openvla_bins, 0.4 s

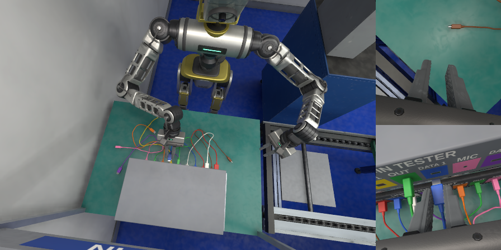R -81 136 783, -11 85 52, -99 -13 0, 16. L 353 121 803, -35 46 82, -44 -85 29, 22. Base. Camera 971, 4 -35 -94

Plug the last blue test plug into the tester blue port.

127 138 124 128 128 128 0 128 128 128 128 128 128 51 128 128 128
